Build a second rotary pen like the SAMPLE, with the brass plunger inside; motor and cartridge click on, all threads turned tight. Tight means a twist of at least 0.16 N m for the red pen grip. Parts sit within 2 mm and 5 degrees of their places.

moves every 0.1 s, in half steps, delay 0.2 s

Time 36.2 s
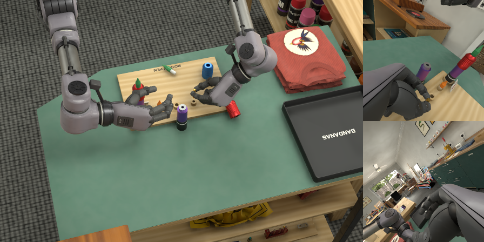C558 R498816467560523577579500439034t515522624i523571626m505572625r489540566l473537560e430796522 L523864506430560539527473592000t514461624i521444625m505456566r488459558l473462553e540791576

L494484491m500500499r500499500l500499499
L489468481502500500500
L484456476504500497500
L484454474504498497500
L483456472
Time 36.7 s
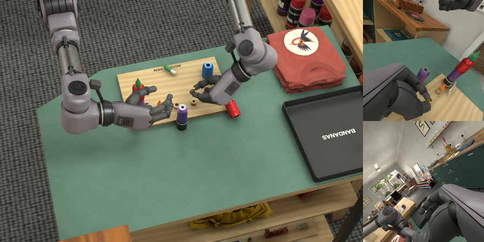C558 R498816467560523577579500438034t515522624i523571626m505572625r489540566l473537560e430796522 L522859503430560539527472592000t514461624i521444625m505455564r488458558l472461552e537791575

L485462470502496502500
L484462460501494504500
L483462454501492506500
L483472454499492506500
L484484462499494506500
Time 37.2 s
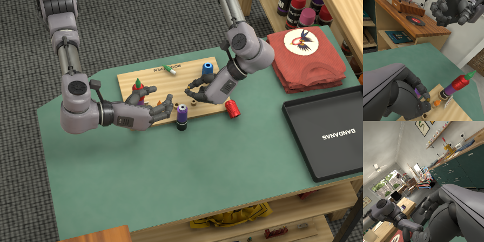C558 R498816467560523577579500439034t515522624i523571626m505572625r489540566l473537560e430796522 L518848495428559537524470592000t514461624i521444625m505455564r488458558l472461552e531792571

L490504473501496504500
L494518487
L497516494500498500500
hold
hold
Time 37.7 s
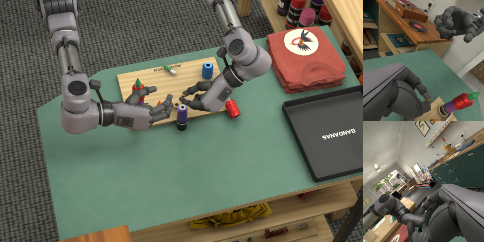C558 R498816467560523577579500438034t515522624i523571626m505572625r489540566l473537560e430796522 L515847487425556535521471593000t514461624i521444625m505455564r488458558l472461552e529793566

hold
L500504500
L500508500498500498500
L500510500497500496500
L500512500
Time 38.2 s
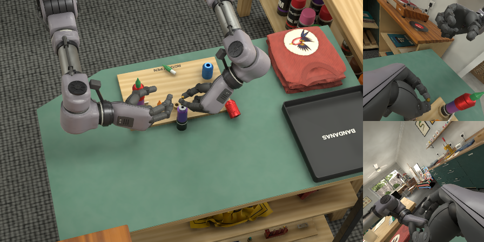C558 R498816467560523577579500438034t515522624i523571626m505572625r489540566l473537560e430796522 L515848487425557534520471594000t514461624i521444625m505455564r488458558l472461552e529793566

L500510500500500498500t503493498i499508497
L502510500
L500508500
L500510500
L500512500
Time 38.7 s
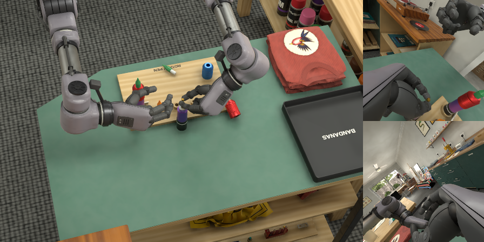C558 R498816467560523577579500438034t515522624i523571626m505572625r489540566l473537560e430796522 L515851487426558534520472594000t515461624i521444625m505455564r488458558l472461552e528793566

L500514500
L500516500
L500516500
hold
hold
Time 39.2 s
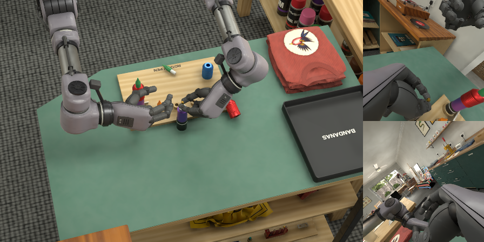C558 R498816467560523577579500438034t515522624i523571626m505572625r489540566l473537560e430796522 L515855487426558534520472594000t515461624i521444625m505455564r488458558l472461552e529793565

L500500500
hold
Lt502494498i500506498
Lt501498499i500502499
L500498500t500501500i500499500
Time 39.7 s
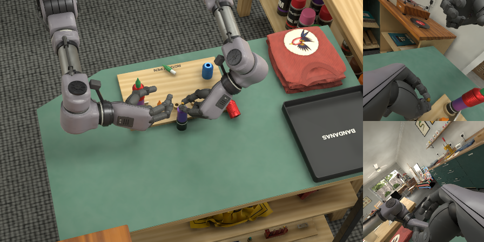C558 R498816467560523577579500438034t515522624i523571626m505572625r489540566l473537560e430796522 L515855487426558534520472594000t515461624i521444625m505455564r488458558l472461552e529793565

hold
L502496498t500501500i500499500
L508484497t500501500i500499500
L515472494t500503500i500497500
L519466493498502498500t500507500i500494500m500501503r500501502l500501502
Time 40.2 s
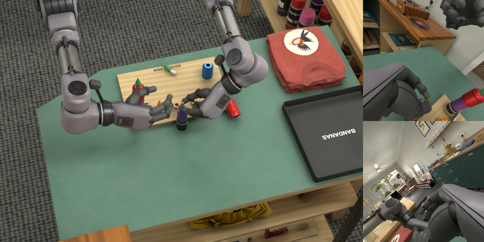C558 R498816467560523577579500438034t515522624i523571626m505572625r489540566l473537560e430796522 L515854487426559534520472594000t515463624i521442626m505455564r488458558l472461552e529793565

L521466495495504497500t500507500m500501506r500501505l500501504
L527480504491512493500m500501507r500502506l500502505
L530498513484520488500i500499500m500500506r500501505l500501505
L538512520477530483500m500500504r500501504
L544520525471536480500l500500502
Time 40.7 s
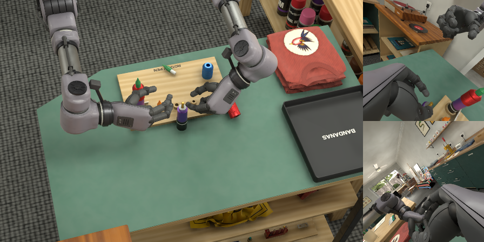C558 R498816467560523577579500438034t515522624i523571626m505572625r489540566l473537560e430796522 L522848487432565535527477594008t515470624i522436626m505457572r489460564l473463557e534793566

L553522526466544475500l500500501
L557522528463548473500l500500501
L557522526464550475500
L559520525464550477500
L556518524468548479500
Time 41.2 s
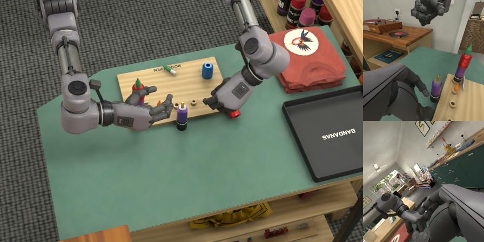C558 R498816467560523577579500438034t515522624i523571626m505572625r489540566l473537560e430796522 L536854494462587533558495581009t515470624i522436626m505457574r489460566l473463559e544793569

L550516523473544480500
L541514518477536485500
L537512514482532487500
L530508511486526490500
L519506507489518494500
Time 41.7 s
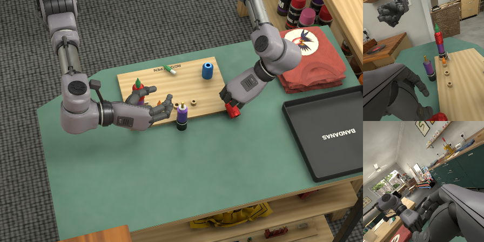C558 R498816467560523577579500438034t515522624i523571626m505572625r489540566l473537560e430796522 L550859498487597520584500555009t515470624i522436626m505457574r489460566l473463559e552791572

L511504504493510497500
hold
hold
hold
hold
Lt500505501i501494502m500500505
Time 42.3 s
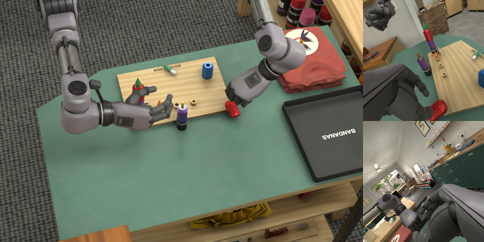C558 R498816467560523577579500438034t515522624i523571626m505572625r489540566l473537560e430796522 L553860499491598516588500547009t515470624i522436626m505457574r489460566l473463559e554791573

Lt500517502i502480503m500495523
Lt500531501i503470501m500478542
Lt500535498i503466497m500445544
Lt500526497i502477496m500447528
Lm500459509
Lm500482500
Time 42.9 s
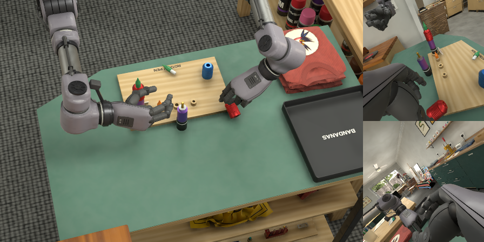C558 R498816467560523577579500438034t515522624i523571626m505572625r489540566l473537560e430796522 L553860499491598516588500547087t515507625i526398626m505411625r489460566l473463559e554791573

hold
hold
L494498501500502498500t500494502i500502501m500501500
L490500502500504498500t500491501i500505501m500505500
L490512504t500488501i499508501m500509500
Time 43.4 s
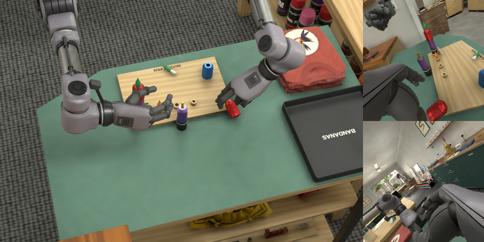C558 R498816467560523577579500438034t515522624i523571626m505572625r489540566l473537560e430796522 L553859499492598515588500547096t515511623i526395625m505394625r489460566l473463559e553791573

L496522503t500489500i499509500m500511500
L500524502t500490500i499510500m500511500
L498518500t500490500i499510500m500511500
L498510500t500489500i499510500m500511500
L500504502t500495500i499510500m500511500
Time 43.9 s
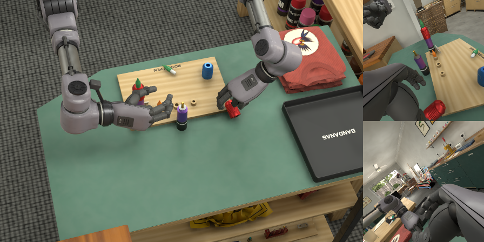C558 R498816467560523577579500438034t515522624i523571626m505572625r489540566l473537560e430796522 L551864500492598516589500546069t515493625i524410626m505409625r489460566l473463559e551791571

Lt500496500i500503500m500505500
Lt500498500i500504500m500505500
Lt500496500
Lt501483497i499510499m500509498r500499498l500500498
L500506500t500499500i500501500m500501500r500500501l500500501
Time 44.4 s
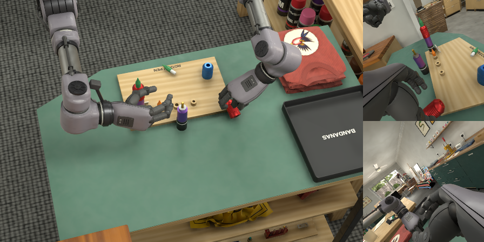C558 R498816467560523577579500438034t515522624i523571626m505572625r489540566l473537560e430796522 L551864500492598516589500546051t515486625i524419626m505420626r489460566l473463559e551791571

L498520500i500499500r500500501l500500501
L498534500i500497500l500500501
L498542500t500504500
L498542502
L498536502
